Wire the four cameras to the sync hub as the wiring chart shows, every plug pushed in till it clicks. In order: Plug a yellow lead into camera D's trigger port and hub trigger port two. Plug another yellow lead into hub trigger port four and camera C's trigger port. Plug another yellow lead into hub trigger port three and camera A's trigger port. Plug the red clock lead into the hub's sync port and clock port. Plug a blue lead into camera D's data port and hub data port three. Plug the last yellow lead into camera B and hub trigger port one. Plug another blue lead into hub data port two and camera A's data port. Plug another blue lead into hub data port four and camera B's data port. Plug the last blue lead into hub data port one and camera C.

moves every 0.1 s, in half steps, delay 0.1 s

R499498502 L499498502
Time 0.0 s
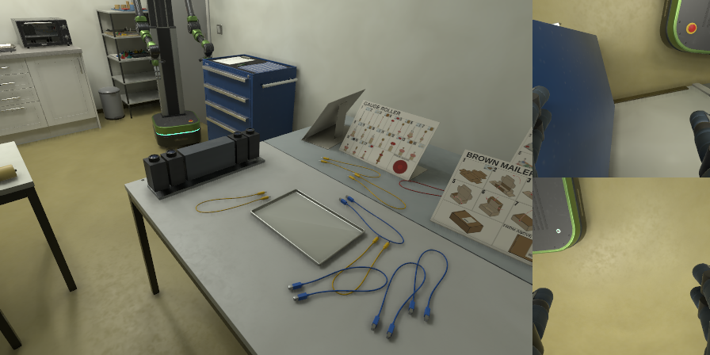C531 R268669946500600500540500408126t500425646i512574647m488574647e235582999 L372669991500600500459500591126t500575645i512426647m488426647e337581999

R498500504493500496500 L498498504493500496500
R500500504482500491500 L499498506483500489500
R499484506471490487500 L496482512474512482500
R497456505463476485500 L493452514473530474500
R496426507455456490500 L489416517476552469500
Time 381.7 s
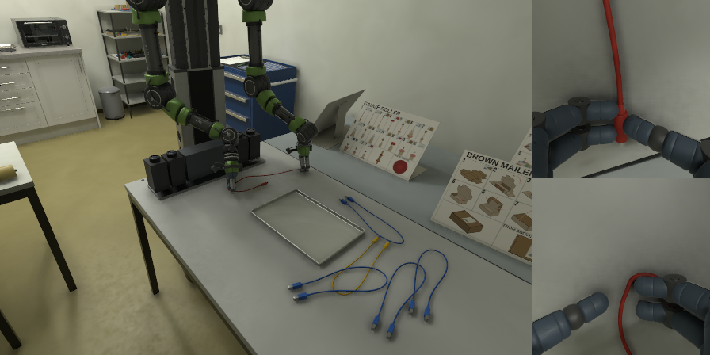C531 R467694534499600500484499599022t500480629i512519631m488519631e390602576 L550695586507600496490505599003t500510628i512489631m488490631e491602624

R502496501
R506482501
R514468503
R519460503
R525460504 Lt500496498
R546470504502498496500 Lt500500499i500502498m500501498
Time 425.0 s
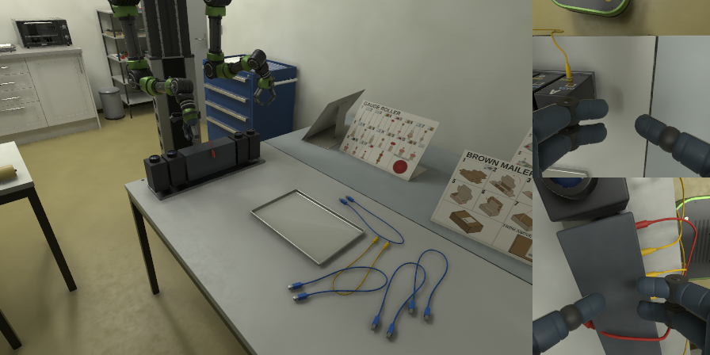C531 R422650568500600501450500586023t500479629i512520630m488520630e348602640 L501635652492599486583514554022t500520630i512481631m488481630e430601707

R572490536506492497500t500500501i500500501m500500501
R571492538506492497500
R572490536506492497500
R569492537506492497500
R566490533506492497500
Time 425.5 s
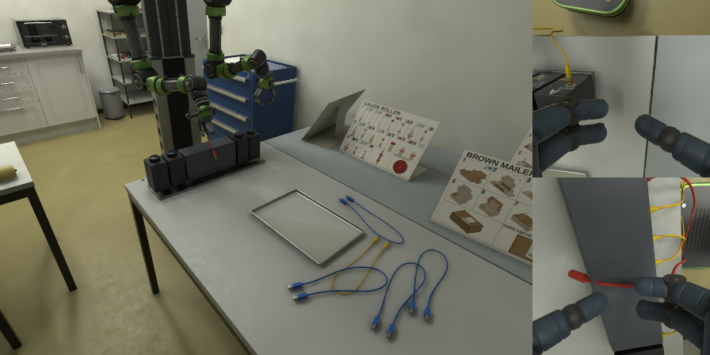C531 R438649575501600505444497583022t500480630i512519631m488519631e355601636 L501635652492599486583514554022t500520630i512481631m488481630e430601707

R544494523
R521496512
hold
Ri500500499
R497498501
hold
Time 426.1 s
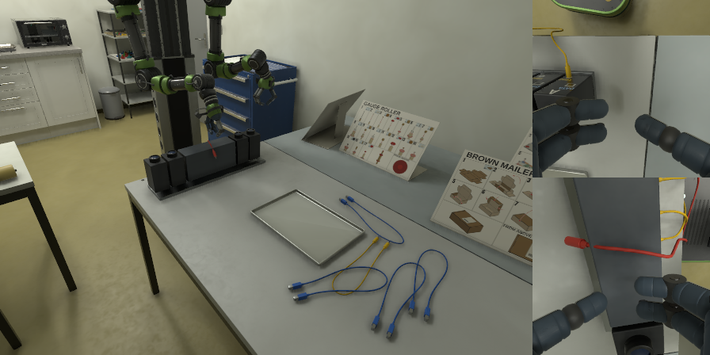C531 R445648579502600508442495581022t500480630i512519631m488519631e360600634 L501635652492599486583514554022t500520630i512481631m488481630e430601707

hold
R497498498500510500500 L489494496
R494496494501522503500 L481488489
R495496488501542503500 L476484486
R496494482498558503500 L478486485
R499496477498574503500 L485490489
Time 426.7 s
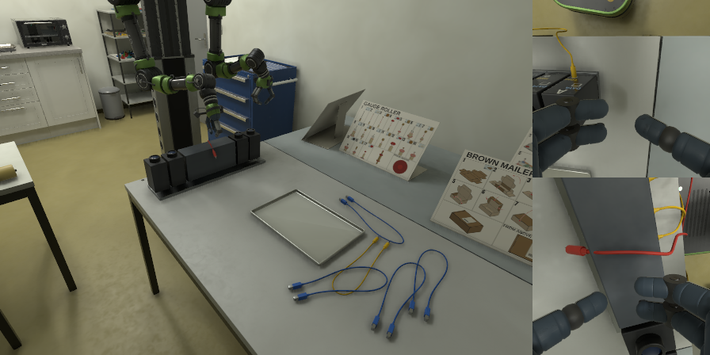C531 R445647578502600508452494587022t500480630i512519630m488519631e361600633 L498633650492599486583514554022t500520630i512481631m488481630e430601707

R501494473499584506500
R501494470501590507500
R501492470501594507500
R499492469501596507500
R499492469501594507500
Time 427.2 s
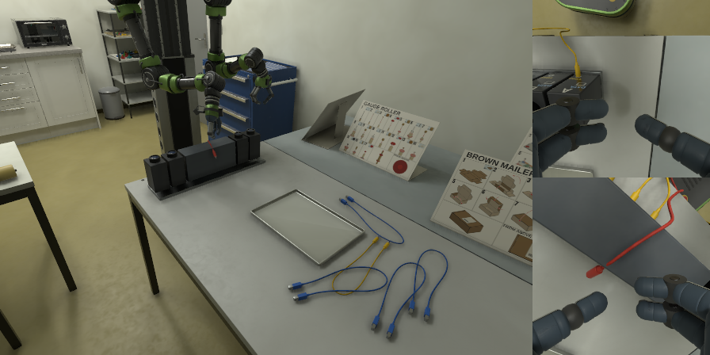C531 R445647571503600506520493598022t500480630i512519630m488519631e371597629 L497632649492599486583514554022t500520630i512481631m488481630e431602707

R496492470502588508500
R497492473503580506500
R497492477502568504500
R496494482500558500500
R496496486498544495500
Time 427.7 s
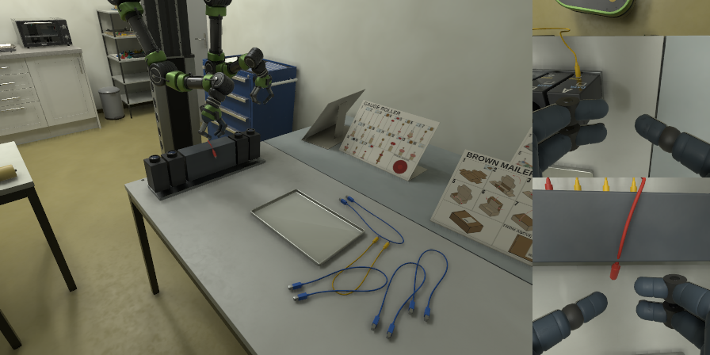C531 R445645565502600506574494567022t500480630i512519630m488519631e382590620 L497632649492599486583514554022t500520630i512481631m488481630e431601707

R496496491496532491500
R494496494497520494500
R497498498
hold
hold
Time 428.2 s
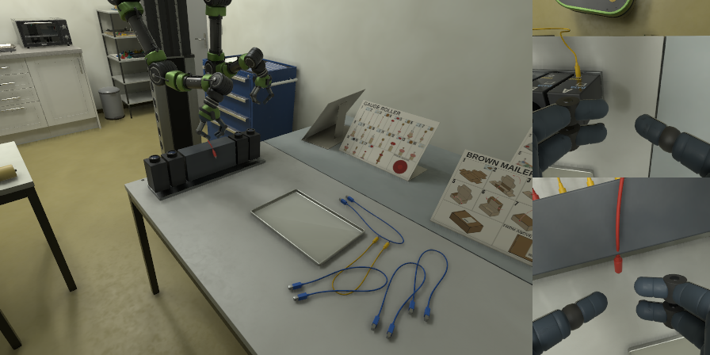C531 R444645563507600504585492551022t500480630i512519630m488519631e383589618 L497632649492599486583514554022t500520630i512481631m488481630e431601707

hold
hold
R497498501
L496498502
L495498502
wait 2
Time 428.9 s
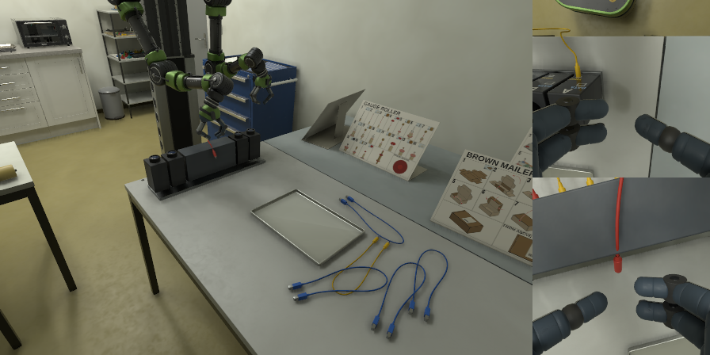C531 R445645563507600504585492552022t500480630i512519630m488519631e383589618 L496632649492599486583514554022t500520630i512481631m488481630e431601708

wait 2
R496498500
R491498500 B500502501
R486498497 B500504502
R484498496 B501505503
R481498494500502500500 B501505503
R475500491 B501507504
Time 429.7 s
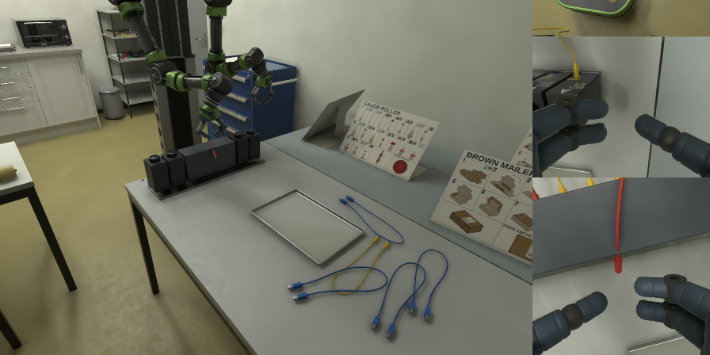C531 R445645563507600504585492552022t500480630i512519630m488519631e384589618 L497632650492599486583514555022t500520630i512481631m488481630e432601708

R470500487 B501508505
R466498487500502500500 B501510505
R463498488500504500500 B502511506
R460498485 B502512507
R456500483500504500500 B502512507
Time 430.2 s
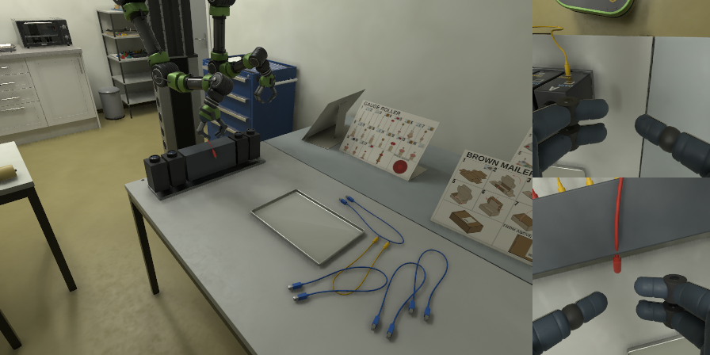C531 R445645563507600504585492552022t500480630i512519630m488519631e385591620 L502632653493599486582514556022t500520630i512481631m488481630e436601711

R451500480500504500500 B501513507
R447500479 B502514508
R447498479498504499500 B502515509
R445500479 B502515509
R443498478500504500500 B502516509
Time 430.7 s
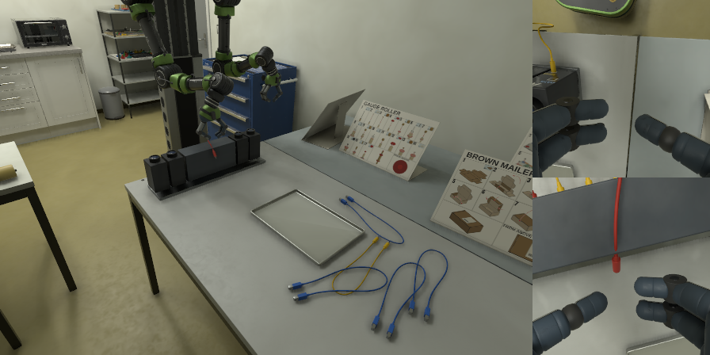C531 R445645563508600504585491552022t500480630i512519630m488519631e388594624 L510632660493599486580514559022t500520630i512481631m488481630e442601715

R440498478500506500500 B502517509
R439498477 B502517509
R439498476499506502500 B502517510
R438500475 B502517510
R439500475500506500500 B502517510
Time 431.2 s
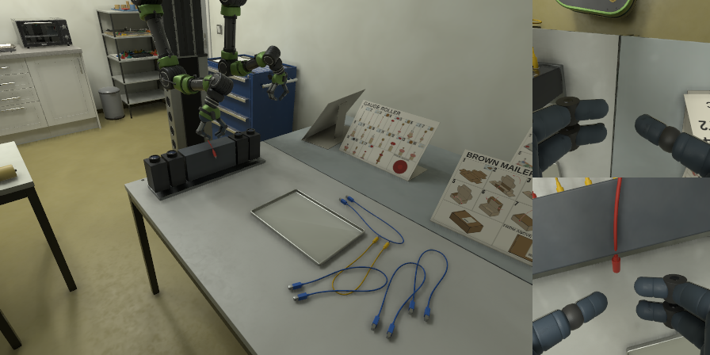C531 R445645564508600504585491552022t500480630i512519630m488519631e392596628 L519632668493599486578514561022t500520630i512481631m488481630e449601721

R438500476 B503517510
R439498476500506500500 B503517510
R442498475 B502516509
R442500477499504502500 B502516509
R443498480500504500500 B502516509
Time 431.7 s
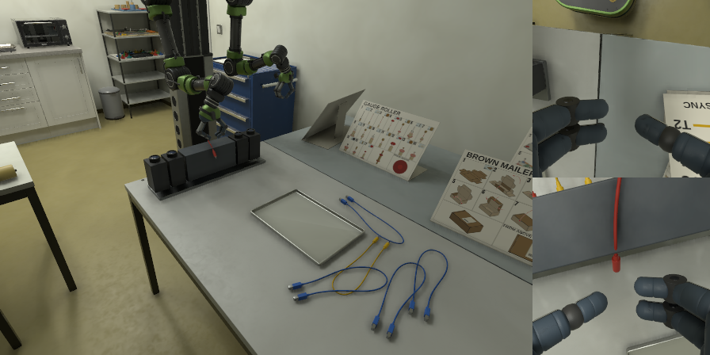C531 R445645563508600504585491552022t500480630i512519630m488519631e396598632 L529632676494599485575514564022t500520630i512481631m488481630e456601727

R446498479500504500500 B502515509
R449498478500504500500 B502514508
R449500481499504502500 B502514507
R454500481 B501513507
R457500484500504500500 B501512507
